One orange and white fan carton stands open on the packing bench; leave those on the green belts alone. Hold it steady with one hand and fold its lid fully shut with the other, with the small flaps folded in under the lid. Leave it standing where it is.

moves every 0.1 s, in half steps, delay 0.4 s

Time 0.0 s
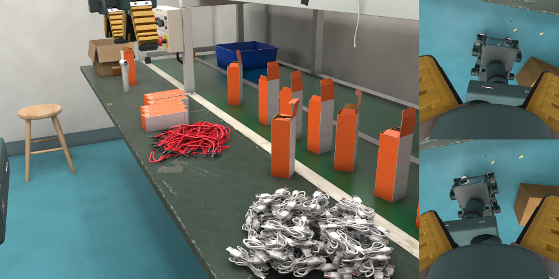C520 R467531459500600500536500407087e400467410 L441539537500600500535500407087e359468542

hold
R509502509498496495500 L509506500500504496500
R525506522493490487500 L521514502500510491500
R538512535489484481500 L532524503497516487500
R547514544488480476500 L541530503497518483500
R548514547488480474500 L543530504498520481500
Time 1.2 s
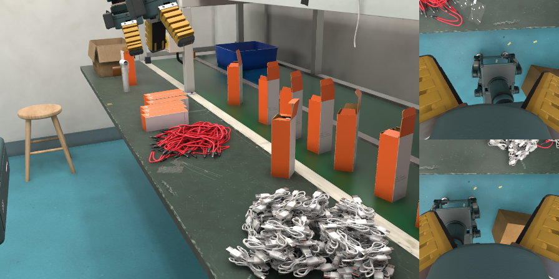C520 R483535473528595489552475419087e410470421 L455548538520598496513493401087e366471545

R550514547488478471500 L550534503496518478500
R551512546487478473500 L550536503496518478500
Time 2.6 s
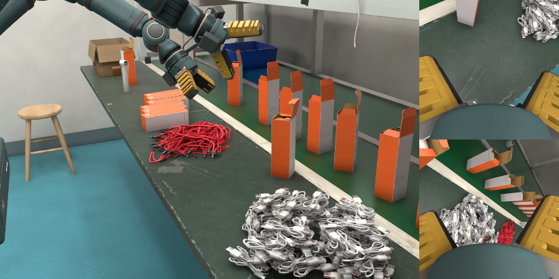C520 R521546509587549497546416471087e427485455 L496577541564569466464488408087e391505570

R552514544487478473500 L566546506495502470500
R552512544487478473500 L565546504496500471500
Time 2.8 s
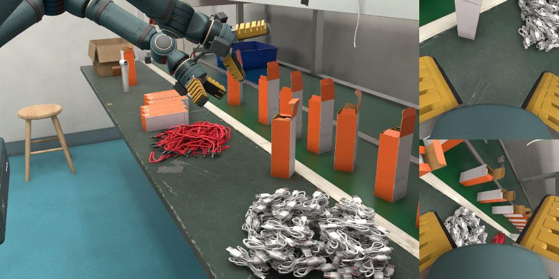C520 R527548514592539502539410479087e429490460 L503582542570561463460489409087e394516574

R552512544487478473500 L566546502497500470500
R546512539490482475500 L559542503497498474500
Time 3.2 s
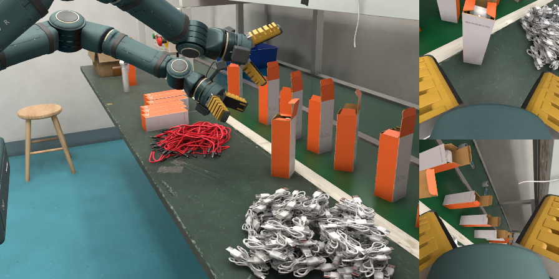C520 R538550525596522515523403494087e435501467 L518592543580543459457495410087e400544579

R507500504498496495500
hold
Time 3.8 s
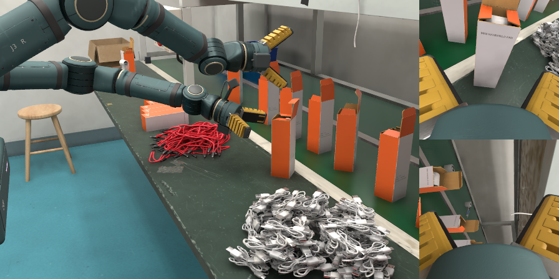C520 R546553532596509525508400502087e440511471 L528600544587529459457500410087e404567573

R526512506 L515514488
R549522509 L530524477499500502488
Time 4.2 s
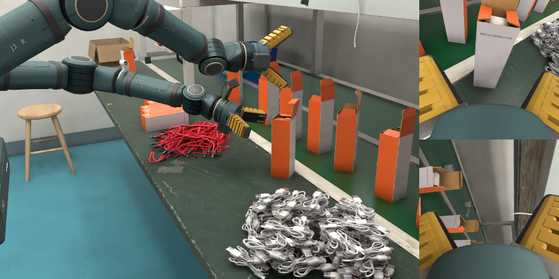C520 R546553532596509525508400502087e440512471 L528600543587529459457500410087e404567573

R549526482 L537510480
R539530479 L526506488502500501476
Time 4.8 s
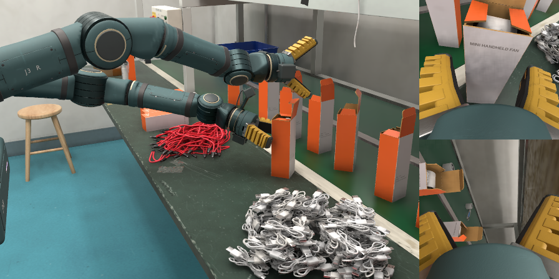C520 R562561530596509525509400502087e448533473 L540605537586530459457500410058e415573557

L500498500500500500495
R500500500 L500500500
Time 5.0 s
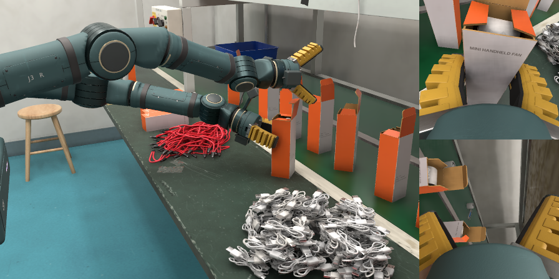C520 R564564529596509525509400502087e448536473 L540605536586530459457500410050e416573556

R496500503
R485500508
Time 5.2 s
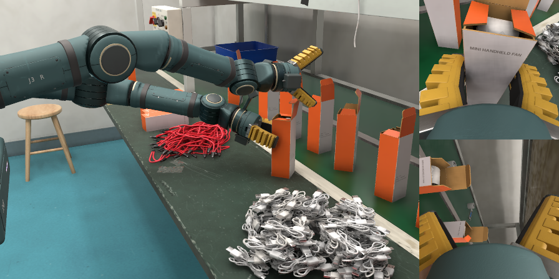C520 R563565529596509525508400502087e448537473 L540605536586530459457500410050e416573556

R470500514
R462498519
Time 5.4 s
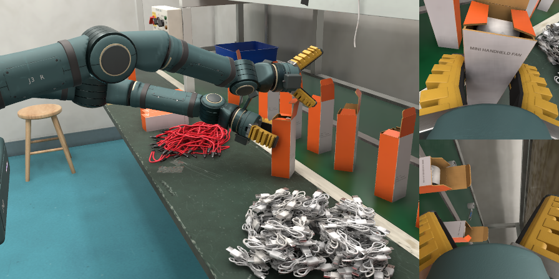C520 R563565529596509525508400502087e448537473 L540605536586530459457500410050e416573556

R460502518
R462512517
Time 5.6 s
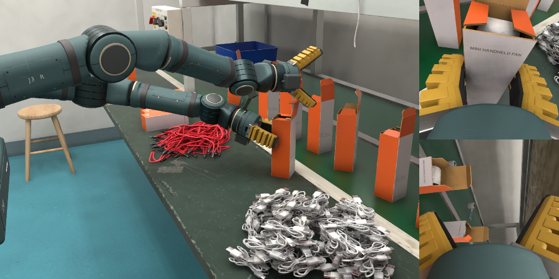C520 R562565530596509525509400502087e448535473 L540605536586530459457500410050e416573556

R468520515
R473526513
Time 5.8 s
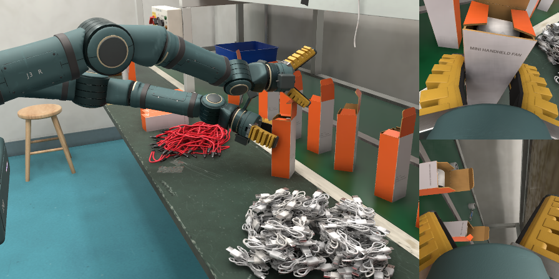C520 R558565532596509525508400502087e446531474 L540605536586530459457500410050e416573556

R479528510
R488526505
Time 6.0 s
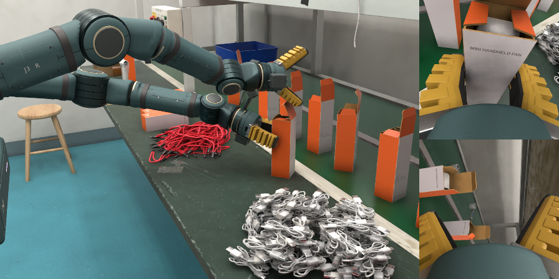C520 R554566534596509525508400502087e445528475 L540605536586530459457500410050e416573556

R494522504
R497516501
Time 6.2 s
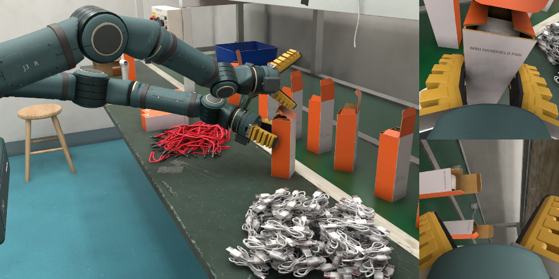C520 R551569536596509525508400502087e444527476 L540605536586530459457500410050e416573556

R500512500
R500512500
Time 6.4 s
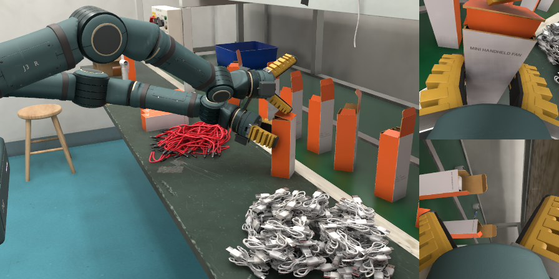C520 R549572536596509525508400502087e444528477 L540605536586530459457500410050e416573556

hold
hold
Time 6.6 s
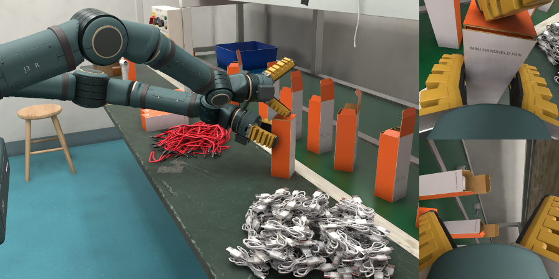C520 R549573536596508525508400502086e444529477 L540605536586530459457500410050e415573556

R500496500 L501498498498500499537
R500482500
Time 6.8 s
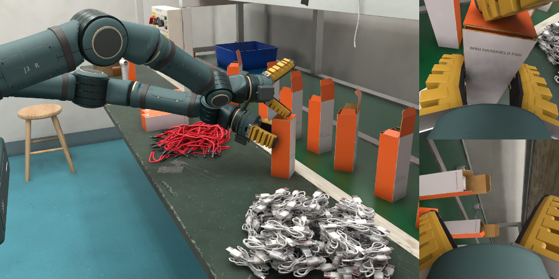C520 R549573536596508525508400502086e444529477 L540605536586530459457500410050e416573556

R492464498
R482450496
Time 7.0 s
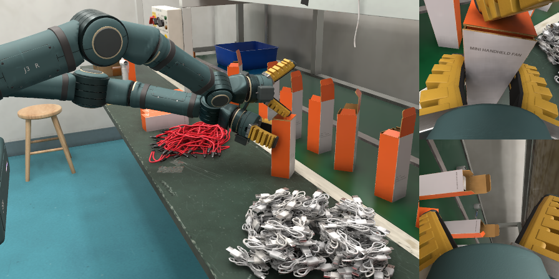C520 R549573536596508525508400502086e444529477 L540605536586530459457500410050e416573556

R469450491
R458456490 L496502503
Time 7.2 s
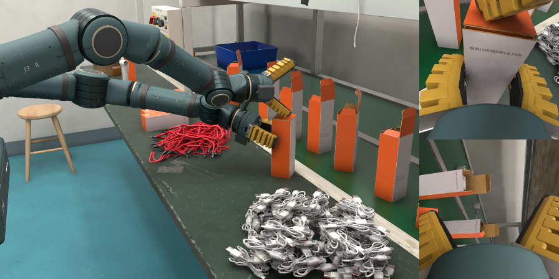C520 R549572536596509525509400502087e444528477 L540605536586529459457500410056e415573556

R449466486 L485496508
R440470486 L470490516
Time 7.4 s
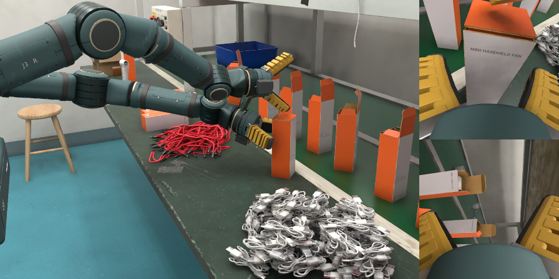C520 R547567536596509525508400502087e443523476 L540605536586529459457500410087e415573556

R437474484 L449482526
R437480484 L436476530
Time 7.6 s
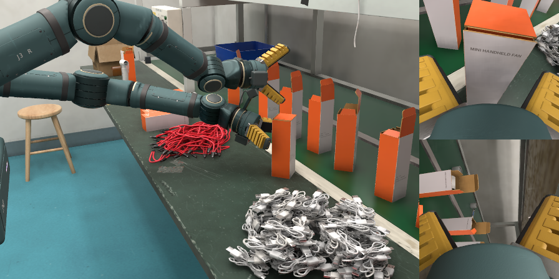C520 R542562535596509525508400502087e440515474 L540605536586529459457500410087e415573557

R445484486 L430470532
R453486487 L433466531
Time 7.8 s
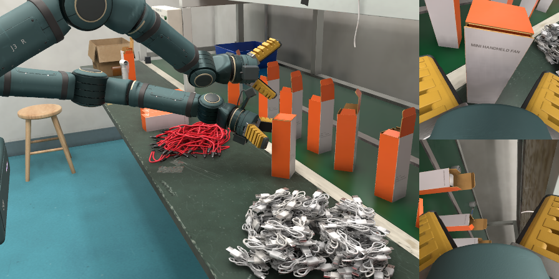C520 R536558533596509525508400502087e437508472 L537604538586529459457500410087e412572562

R462490490 L446470527
R474492494 L462476519
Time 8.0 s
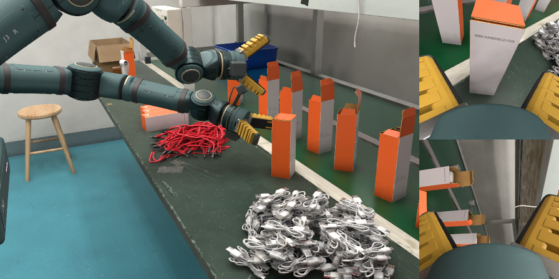C520 R529556531596509525508400502087e434502470 L530602541586529459457500410087e406568571

R488496496 L482488509
L496496504
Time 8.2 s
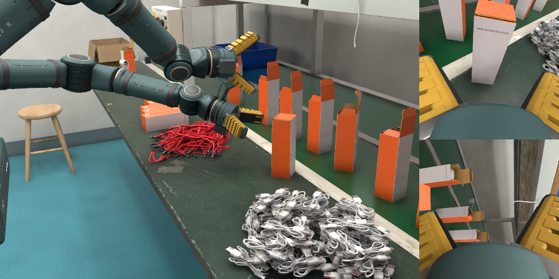C520 R523554530596509525508400502087e432498468 L522598545586529459457500410087e399564579

hold
hold
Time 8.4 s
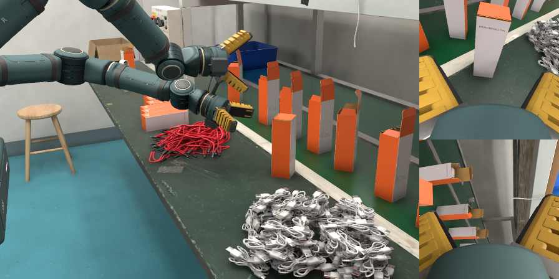C520 R520553529596509525508400502087e430495467 L518595547586529459457500410087e395561583

hold
R500500500
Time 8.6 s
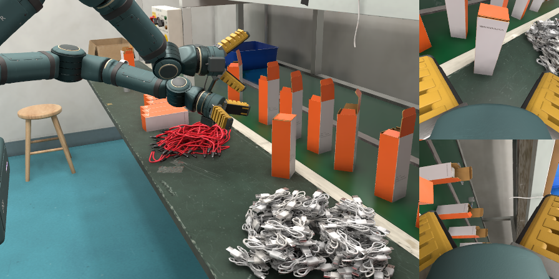C520 R520553529596509525508400502087e430495467 L517595547586530459457500410087e394560583

hold
hold
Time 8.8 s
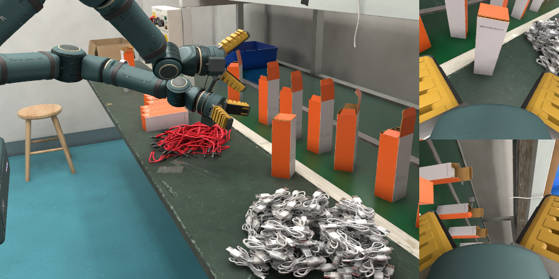C520 R520553529596509525508400502087e430495467 L517595547586529459457500410087e394560583

hold
hold
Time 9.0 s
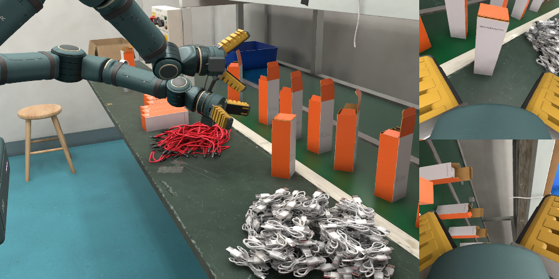C520 R520553529596509525508400502087e430495467 L517595547586529459457500410087e394560583

hold
hold
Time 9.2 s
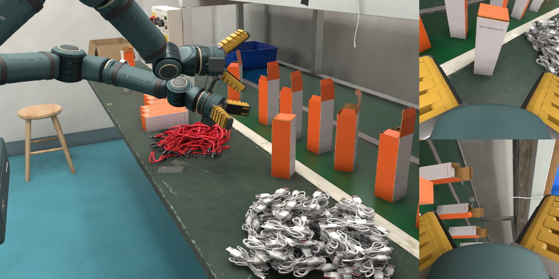C520 R520553529596509525508400502087e430495467 L517595547586529459457500410087e394560583

done
